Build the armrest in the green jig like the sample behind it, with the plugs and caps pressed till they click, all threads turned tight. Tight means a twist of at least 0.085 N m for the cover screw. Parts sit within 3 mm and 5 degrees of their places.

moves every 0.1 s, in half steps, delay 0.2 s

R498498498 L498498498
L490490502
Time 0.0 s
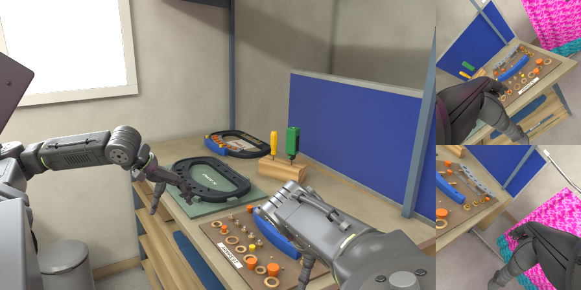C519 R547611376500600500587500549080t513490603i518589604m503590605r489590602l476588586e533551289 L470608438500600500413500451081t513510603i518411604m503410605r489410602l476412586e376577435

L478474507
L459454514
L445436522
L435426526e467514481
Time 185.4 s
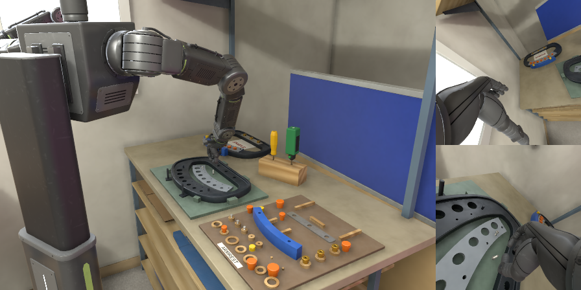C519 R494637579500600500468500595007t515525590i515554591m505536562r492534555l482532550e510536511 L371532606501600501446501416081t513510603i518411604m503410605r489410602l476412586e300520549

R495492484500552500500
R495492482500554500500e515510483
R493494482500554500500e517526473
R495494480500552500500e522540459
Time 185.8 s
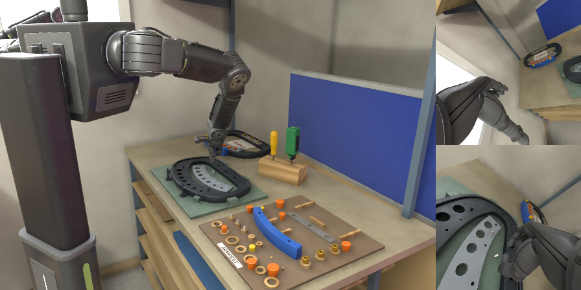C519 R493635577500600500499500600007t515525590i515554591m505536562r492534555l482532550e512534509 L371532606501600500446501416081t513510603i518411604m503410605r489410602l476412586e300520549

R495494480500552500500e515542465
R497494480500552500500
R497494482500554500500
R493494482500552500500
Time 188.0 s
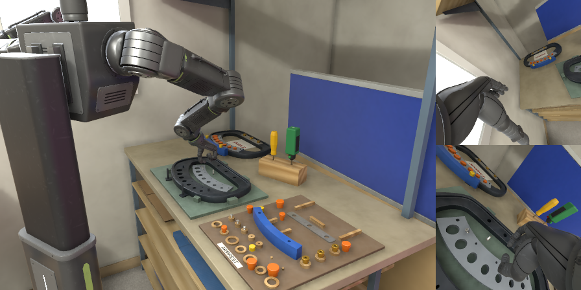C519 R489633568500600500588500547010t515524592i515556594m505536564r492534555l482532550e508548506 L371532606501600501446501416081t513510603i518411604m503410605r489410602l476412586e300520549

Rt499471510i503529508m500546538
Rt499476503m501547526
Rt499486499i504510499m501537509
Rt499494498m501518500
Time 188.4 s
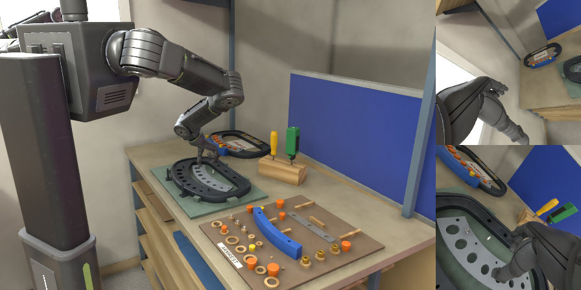C519 R489633568500600500588500547076t514494604i517587605m505578606r492534555l482532550e508548506 L371532606501600501446501416081t513510603i518411604m503410605r489410602l476412586e300520549

Rt499497499
hold
hold
hold
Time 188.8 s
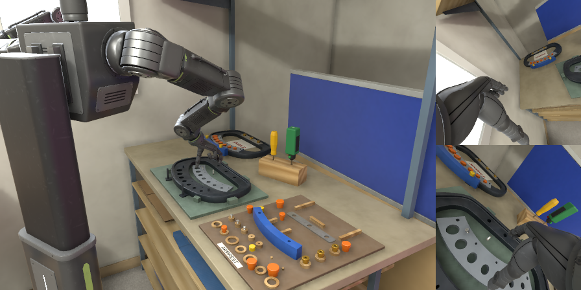C519 R489633568500600500588500547080t513489603i520589604m505590605r492534555l482532550e508548506 L371532606501600501446501416081t513510603i518411604m503410605r489410602l476412586e300520549

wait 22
R500502496t500508501i500494501m500496500
R500506496t500514501i500488501m500490500
R500510496t500516501i500486501m500487500
R502512498t500513500i500488500m500488500
R502512498t500513500i500488500m500488500
R502512498t500514500i500489500m500488500
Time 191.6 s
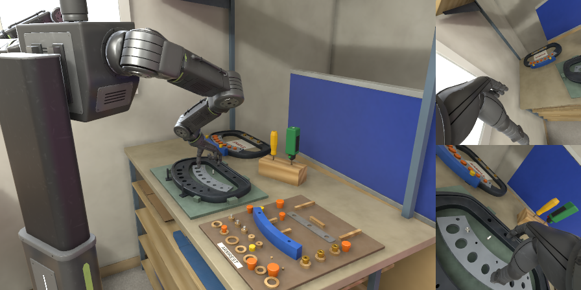C519 R489634568500600500588500547062t513503604i520577605m505579605r492534555l482532550e508549506 L371532606501600501446501416081t513510603i518411604m503410605r489410602l476412586e300520549

R500512496t500508500i500488500m500488500
R500512496t500505500i500495500m500490500
R500512496t500502500i500495500m500495500
R500512496t500499500i500499500m499500500
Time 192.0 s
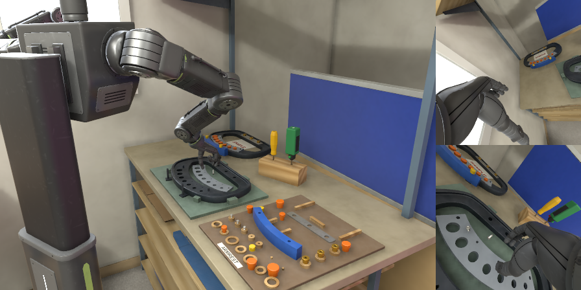C519 R489636568500600500588500547034t513516604i520562605m505564605r492534555l482532550e507550506 L371532606501600501446501416081t513510603i518411604m503410605r489410602l476412586e300520549

R500512496t500507499i500495499m500498499r500500499
R500510496t500501500i500499500m500498500r500500501
R500510498t500507499i500496499m500496499r500500499
R500512498t500498501i500501501m500499501r500500501
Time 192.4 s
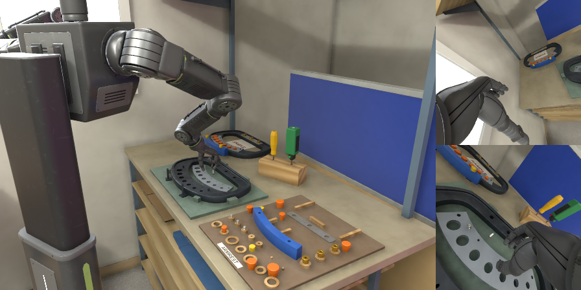C519 R489638567500600500588500547029t513519604i520559605m505562605r492534555l482532550e506551506 L371532606501600501446501416081t513510603i518411604m503410605r489410602l476412586e300520549

R500512498i500501500
R502512498
R502512496t500499500
R502512496
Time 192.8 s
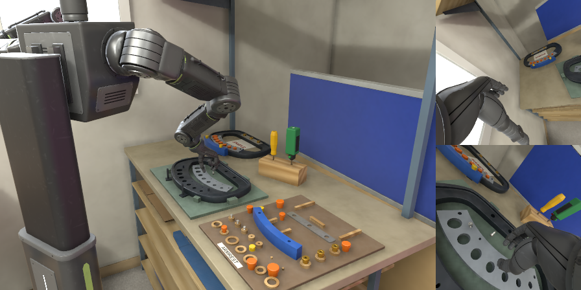C519 R489640568500600500588500547028t513519605i520559605m505560605r492534556l482532550e505552506 L371532606501600501446501416081t513510603i518411604m503410605r489410602l476412586e300520549

R500512496
R500512498
R500512498
R500512498
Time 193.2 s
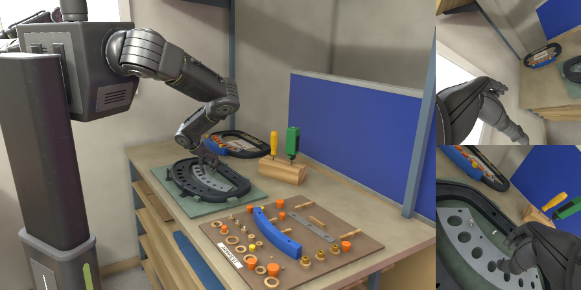C519 R489642567500600500588500547028t513519605i520560605m505560606r492534556l482532550e504554506 L371532606501600501446501416081t513510603i518411604m503410605r489410602l476412586e300520549

R500512498
R500510498
hold
hold
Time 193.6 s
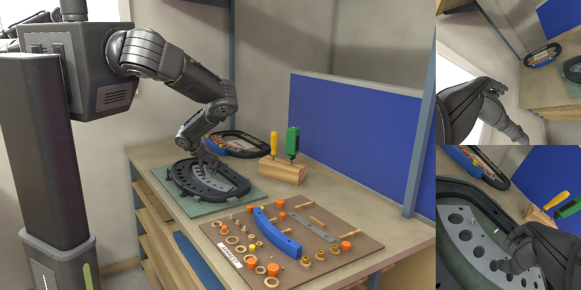C519 R489644568500600500588500547028t513519605i520560605m505560606r492534556l482532550e503555506 L371532606501600501446501416081t513510603i518411604m503410605r489410602l476412586e300520549

hold
hold
R500506498
R500510498e492502506
R498514496
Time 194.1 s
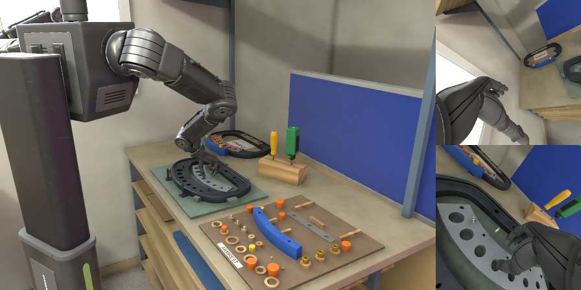C519 R489645568500600500588500547028t513519605i520560605m505560606r492534556l482532550e503555506 L371532606501600501446501416081t513510603i518411604m503410605r489410602l476412586e300520549

R500514496
R500514496
R500512498
R500508498
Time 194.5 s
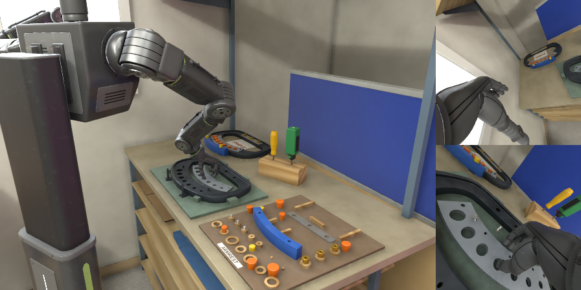C519 R489647568500600500588500547028t513519605i520560605m505560606r492534556l482532550e502556507 L371532606501600501446501416081t513510603i518411604m503410605r489410602l476412586e300520549

hold
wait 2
Rt500506500i500496500m500494500
hold
Ri500496500
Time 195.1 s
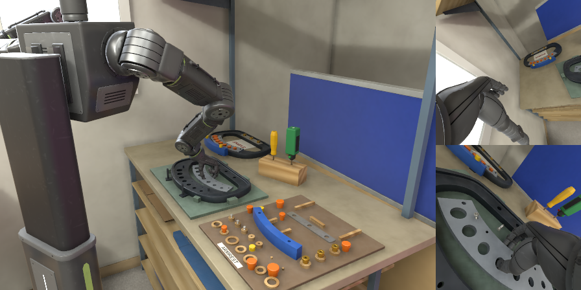C519 R489648568500600500588500547028t512519605i520559605m505560606r492534556l482532550e501557507 L371532606501600501446501416081t513510603i518411604m503410605r489410602l476412586e300520549

Rt500502499i500499500m500498499
R498502496500500502500t501512497i500496499m500494497r500500498
Rt502521492i499491497m500489495l501501498
R500500496t503527490i498487496m499486495r500500497
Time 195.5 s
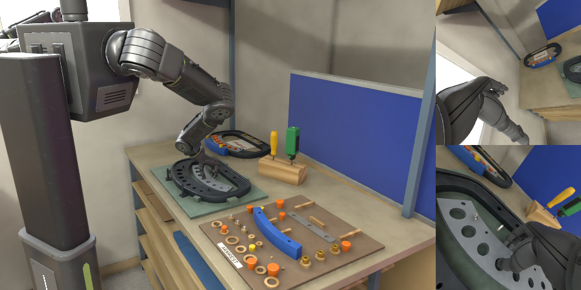C519 R489648568500600500588500547023t513521605i520557605m505558606r492534556l482532550e501557507 L371532606501600501446501416081t513510603i518411604m503410605r489410602l476412586e300520549

Rm499487495
Rm499486495r500500498l501500498
Rr500500498
Rm500487495r500500498l500500498
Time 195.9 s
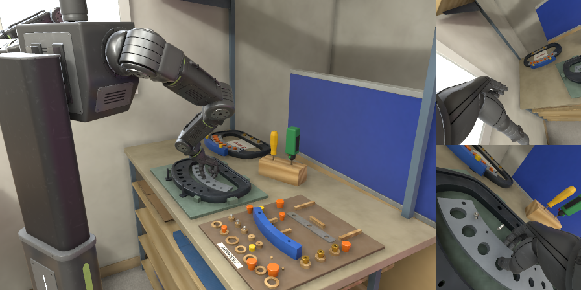C519 R489648568500600500588500547020t513523604i519556605m505556605r492534553l482533548e501557507 L371532606501600501446501416081t513510603i518411604m503410605r489410602l476412586e300520549

hold
Rr500500498l500500498
hold
hold
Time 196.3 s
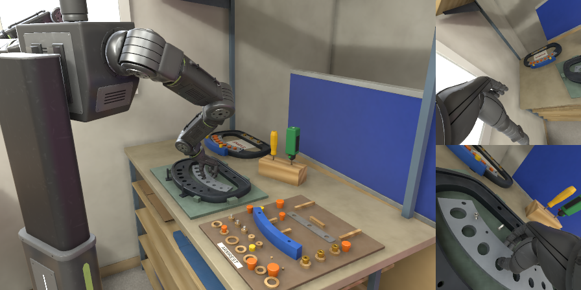C519 R489648567500600500588500547020t513523604i519556605m506556605r492534551l482533545e501557507 L371532606501600501446501416081t513510603i518411604m503410605r489410602l476412586e300520549

R500490498r500501498l500501499
R500480498
R500468498
R500460498
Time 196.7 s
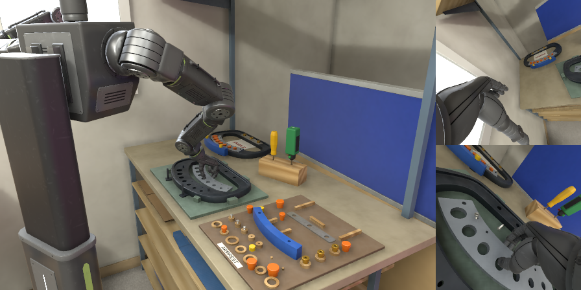C519 R489647568500600500588500547020t513523604i519556605m506556605r492534548l482534544e502556506 L371532606501600500446501416081t513510603i518411604m503410605r489410602l476412586e300520549

R496450496r500501499l500501499
R490444492e522468503
R471452483e514476505
R453468472e502486508
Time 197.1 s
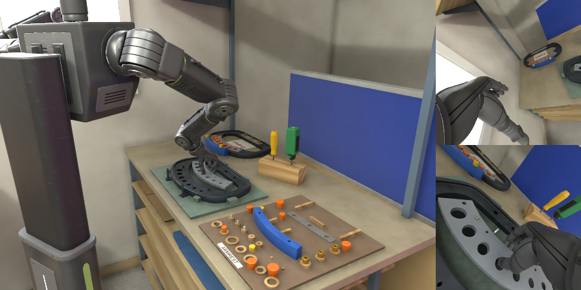C519 R488640567500600500588500547020t513523604i519556605m506556605r492535548l482535543e505553506 L371532606501600501446501416081t513510603i518411604m503410605r489410602l476412586e300520549

R437484466e489490518
R431494461500502500500e481492523
R429496459e477496523
R427498459e471492531
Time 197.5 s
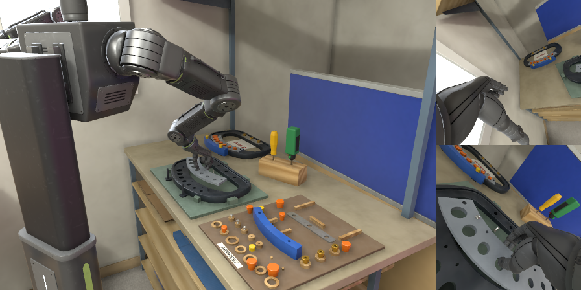C519 R479637562500600501588500547020t513523604i519556605m506556605r492535548l482535543e505550508 L371532606501600501446501416081t513510603i518411604m503410605r489410602l476412586e300520549

R435498464e469482537
R445500468e467478539
R465498479e475482529
Re485488517
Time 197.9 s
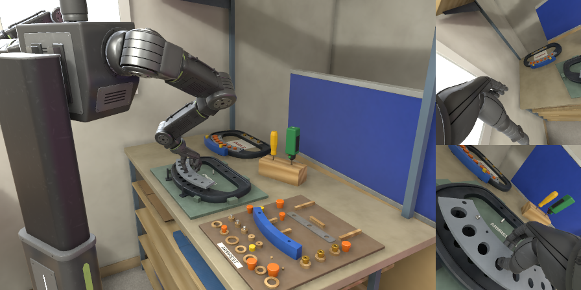C519 R470637558500600501588500547020t513523604i519556605m506556605r492535548l482535543e500549513 L371532606501600501446501416081t513510603i518411604m503410605r489410602l476412586e300520549

hold
R498498496500500502500
hold
hold
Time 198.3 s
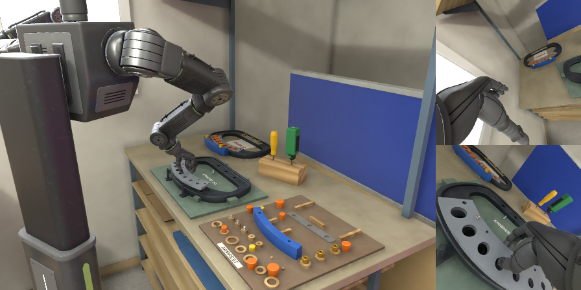C519 R468637556499600500588500547020t513523604i519556605m506556605r492535548l482535543e499547515 L371532606501600501446501416081t513510603i518411604m503410605r489410602l476412586e300520549

R508504502496500506500
R516510507494500510500
R524514511491500514500
R524514511491498514500
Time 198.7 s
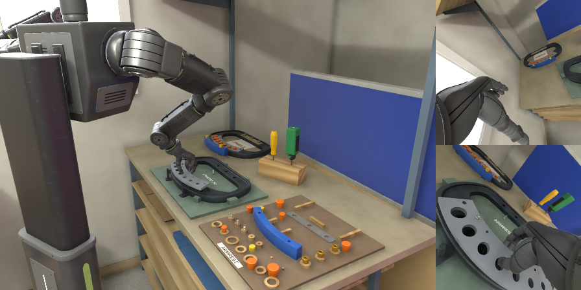C519 R468638557497600499588503546020t513523604i519556605m506556605r492535548l482535543e499547514 L371532606501600501446501416081t513510603i518411604m503410605r489410602l476412586e300520549

R520512507
R510512502
hold
R500506498
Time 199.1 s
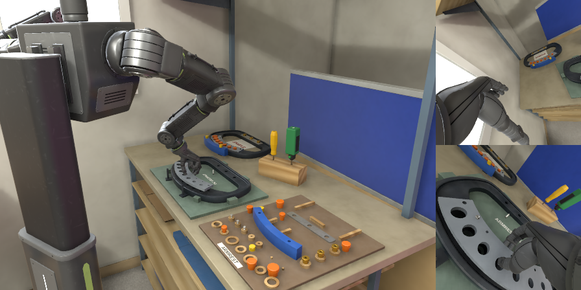C519 R471640558491599495588510547020t513523604i519556605m506556605r492535548l482535543e501547513 L371532606501600501446501416081t513510603i518411604m503410605r489410602l476412586e300520549

hold
hold
R498500496
R496498494
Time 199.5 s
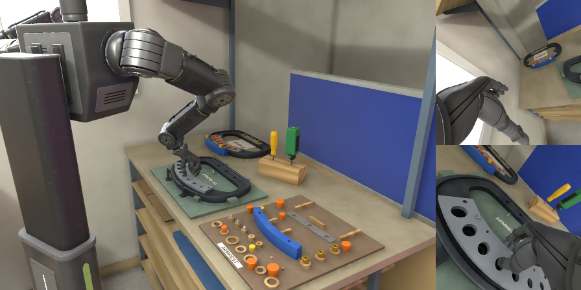C519 R471641558491599495588510547020t513523604i519556605m506556605r492535548l482535543e501548513 L371532606501600501446501416081t513510603i518411604m503410605r489410602l476412586e300520549

R494498494
R494498494
R494500494
R496502496
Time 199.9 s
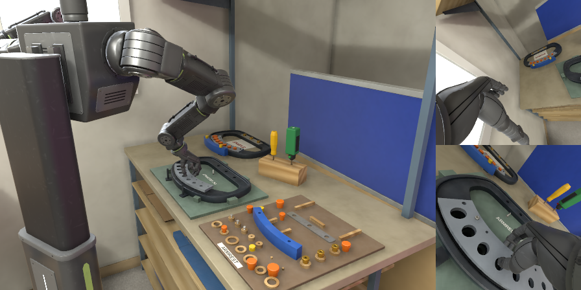C519 R471641558492600495588510547020t513523604i519556605m506556605r492535548l482535543e501548513 L371532606501600500446501416081t513510603i518411604m503410605r489410602l476412586e300520549

R498502496500500498500
R500504496502500498500
R500504496502500496500
R500504498
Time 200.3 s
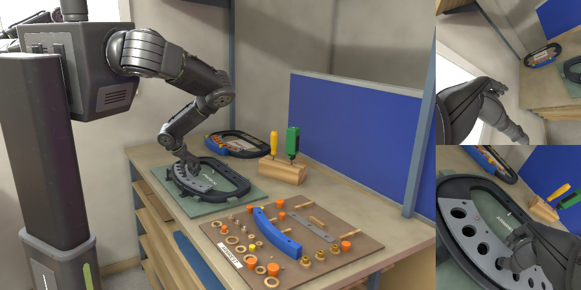C519 R470641558492600495588509547020t513523604i519556605m506556605r492535548l482535543e500549513 L371532606501600501446501416081t513510603i518411604m503410605r489410602l476412586e300520549

hold
hold
Rt501526490i500488496r499501499
hold
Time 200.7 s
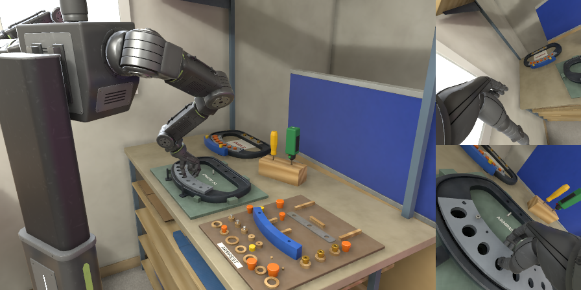C519 R470642558494600496588508547020t513523604i520556605m506556605r491536547l482535543e500549513 L371532606501600501446501416081t513510603i518411604m503410605r489410602l476412586e300520549

hold
R500502496502500498500
R498504496504500494500
R498506496506500492500
R498506496506500490500e482506509
hold
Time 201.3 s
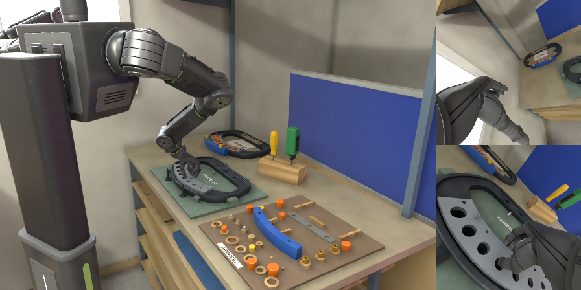C519 R470643558496600497588505547020t513523604i521556605m506556605r491536547l482535543e499550513 L371532606501600501446501416081t513510603i518411604m503410605r489410602l476412586e300520549

R498502498
hold
R500500498500500498500
hold
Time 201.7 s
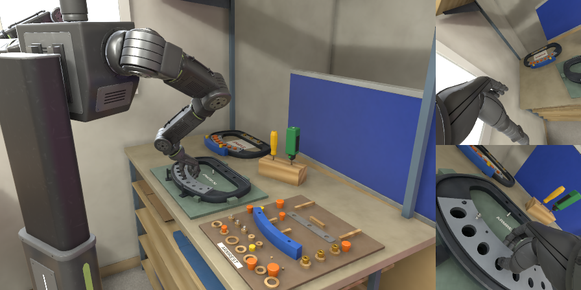C519 R470644558499600499588501547020t513523604i521556605m506556605r491536547l482535543e497550514 L371532606501600501446501416081t513510603i518411604m503410605r489410602l476412586e300520549

Rt503526490i498489497
hold
hold
Rt501513496i499494498m499494498
Rt500501500i500499500m500499500
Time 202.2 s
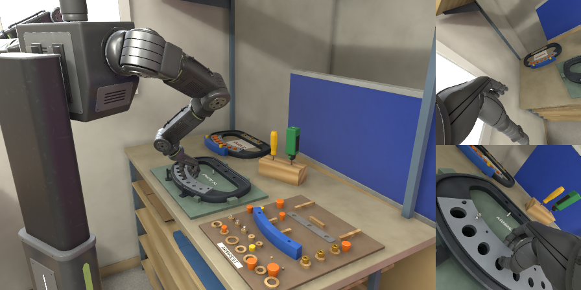C519 R470644558500600499588501547018t512525604i520556605m506555605r491536547l482535543e497551514 L371532606501600501446501416081t513510603i518411604m503410605r489410602l476412586e300520549

Rt499500500i501500500m500500499
Rt500498500i500501500m500502500
Rt500499500i500502500m500502500
Rt500498499m500503500
Ri500503500m500503500
Rt500498500i500501500m500503500
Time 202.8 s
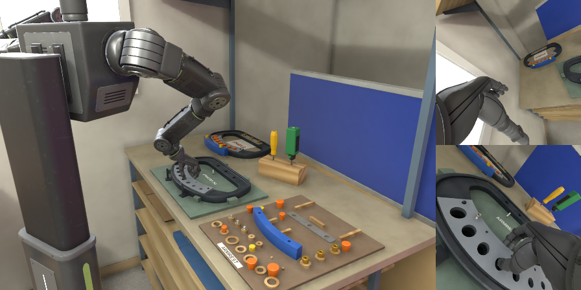C519 R470644558500600499588501547025t512521604i520559605m506559605r491536547l482535543e497551514 L371532606501600501446501416081t513510603i518411604m503410605r489410602l476412586e300520549

Rt500499500i500499500m500501500
Rt500498500r500500501l500500501
Ri500499500r500499504l500499503
Ri500501500r501497504l501497504
Rr501498505l501498504
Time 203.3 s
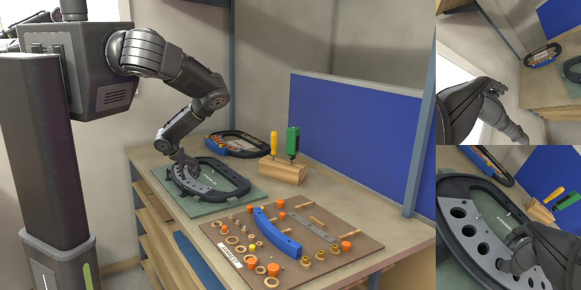C519 R470644558500600499588501547028t512519604i520559605m506561605r491536548l482535544e497551514 L371532606501600501446501416081t513510603i518411604m503410605r489410602l476412586e300520549

Rr500500503l500500502
R500494496r500500503l500500502
R500484496
R500472496i499500500m499500500r500500502l500499502
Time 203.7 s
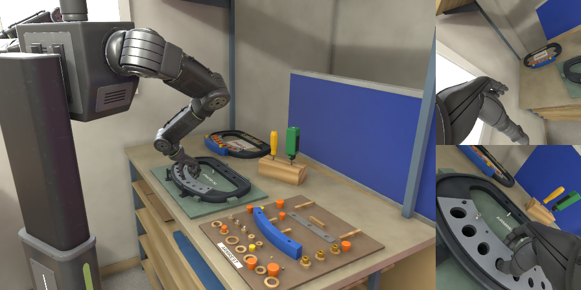C519 R470643558500600499588501547029t512518604i521560605m506561605r492534553l482533548e497551514 L371532606501600501446501416081t513510603i518411604m503410605r489410602l476412586e300520549

R500460498t501500501r500500502
R500444498
R500426498e522446511
R500418498l501500501e519430519
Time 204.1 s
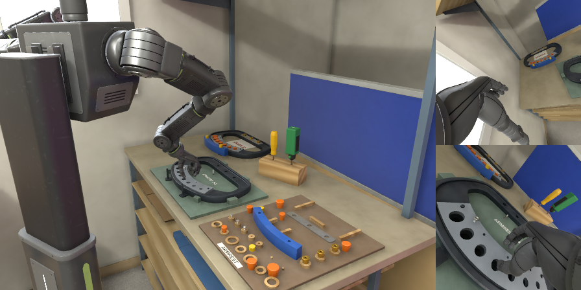C519 R470637558500600499588501547029t513518605i520560605m505561605r492534555l482532549e499548514 L371532606501600501446501416081t513510603i518411604m503410605r489410602l476412586e300520549

R500424496e513424523
R502442496e507438518
R502464496
hold
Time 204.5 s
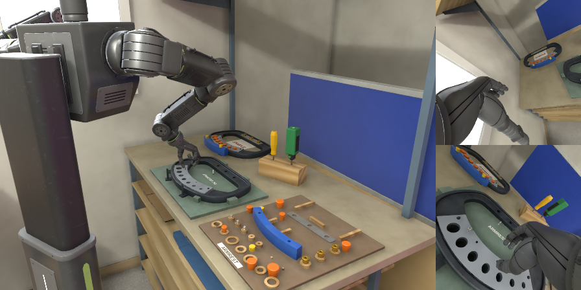C519 R470627558499600499588501547029t513518605i520560605m505561605r492534555l482532550e502537517 L371532606501600501446501416081t513510603i518411604m503410605r489410602l476412586e300520549

hold
hold
hold
hold
Rt500497500i500505501m500496498
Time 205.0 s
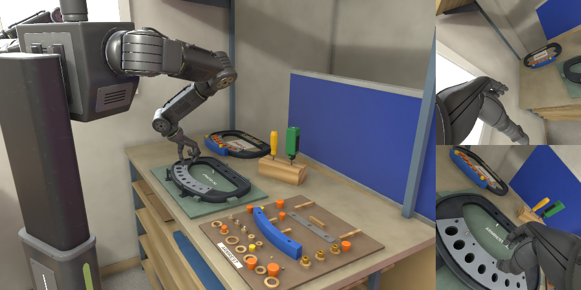C519 R470625558500600499588501547029t513518605i520560605m505561605r492534555l482532550e502535518 L371532606501600501446501416081t513510603i518411604m503410605r489410602l476412586e300520549

Rt500488501i498514502m499486489
Rt500478500i496523500m499476472
Rt500475499i494524498m500480465
Rt500481498i495516497m501491471
Rm501498486
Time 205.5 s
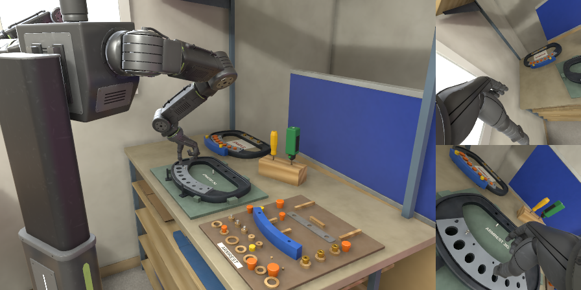C519 R470625558500600499588501547052t513496605i515584605m504537574r492534555l482532550e502535518 L371532606501600501446501416081t513510603i518411604m503410605r489410602l476412586e300520549

Rm501499495
Rm500500496
R502500500500498500500t500507501i500498501
R508502506502484500500t500510498i499492501
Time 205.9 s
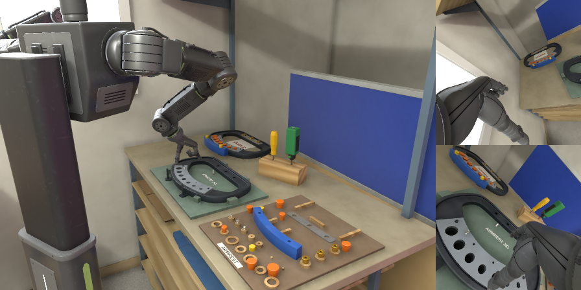C519 R470625558500600499588501547060t513490603i513589604m505536564r492534555l482532550e502535518 L371532606501600501446501416081t513510603i518411604m503410605r489410602l476412586e300520549

R518506513502470500500t500514493i499489496
R525508519502456500500t500513487i500489492e525492483
R529510521502452500500t500511488i500488486e531498475
R529510523502448500500t501511493i501490490e533498473
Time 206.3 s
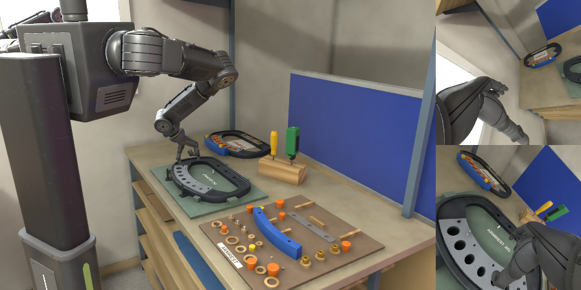C519 R473626560500600499580501560037t512507595i513575600m505537562r492534555l482532550e504534517 L371532606501600501446501416081t513510603i518411604m503410605r489410602l476412586e300520549

R529510523502448500500t502511497i501489494e533500471
R529510523502448500500t501508499i501490499e535506465
R529508523502448500500t500505499i501488500e535512461
R529508523502448500500t500503500i500495500e536514459
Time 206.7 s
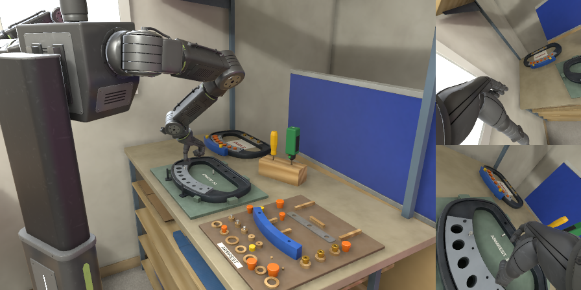C519 R477628564500600500561500579019t514518591i514562592m505537562r492534555l482532550e509534512 L371532606501600501446501416081t513510603i518411604m503410605r489410602l476412586e300520549

R531508523502448500500i501495500e531514461
R531508523502448500500i500497500e529512463
R531506523502448500500t500502500e525510467
R529504525502448500500t500503500i500498500e521508471
